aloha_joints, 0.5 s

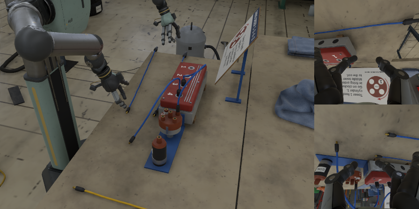R joints 101 53 -124 141 -52 -36 55, 408 -169 945, 38 19 -91, -36 93 4, 42, tips 0 -31 145, 23 102 129, 0 29 147, -23 103 129. L joints 85 91 -92 122 -56 -12 14, 490 420 1004, 47 -10 -88, 22 98 0, 45, tips 0 32 145, 23 -103 129, 0 -31 146, -23 -102 129. Torso joints 798. Base. Camera 865 -1123 1682, -25 77 -59, 95 30 -1
[1.486, 1.588, -1.605, 2.131, -0.986, -0.208, 0.249, 0.36, 0.000, 0.032, 0.145, 0.023, -0.103, 0.129, 0.000, -0.031, 0.146, -0.023, -0.102, 0.129, 1.756, 0.918, -2.167, 2.457, -0.905, -0.620, 0.966, 0.34, 0.000, -0.031, 0.145, 0.023, 0.102, 0.129, 0.000, 0.029, 0.147, -0.023, 0.103, 0.129, 0.798, 0.000, 0.000, 0.000]

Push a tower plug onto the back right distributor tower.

[1.484, 1.587, -1.606, 2.128, -0.983, -0.208, 0.247, 0.36, 0.000, 0.033, 0.145, 0.023, -0.103, 0.129, 0.000, -0.031, 0.146, -0.023, -0.102, 0.130, 1.648, 1.043, -2.136, 2.119, -0.942, -0.352, 0.658, 0.33, 0.000, -0.031, 0.145, 0.023, 0.103, 0.129, 0.000, 0.030, 0.147, -0.023, 0.103, 0.129, 0.798, 0.000, 0.000, 0.000]
